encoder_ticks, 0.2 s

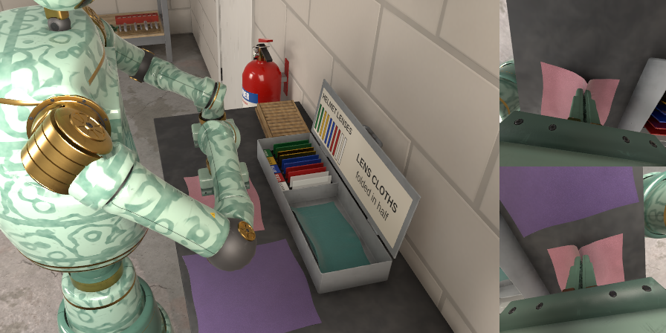R joints 51 12 -80 107 89 -125 44, 327 4 62, 7 0 -100, -100 7 -7, 2. L joints 35 46 -58 123 87 -117 9, 341 203 61, 5 -1 -100, 100 -6 5, 2. Torso joints 415. Base. Camera 154 -893 861, 20 78 -59, 97 -24 0
2624,2187,1142,3265,3063,621,2550,2,2448,2577,1390,3450,3043,719,2146,2,415,0,0,2048

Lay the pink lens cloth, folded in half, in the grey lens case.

2676,2185,1131,3304,3103,581,2606,5,2483,2593,1394,3497,3065,692,2192,5,415,0,0,2048
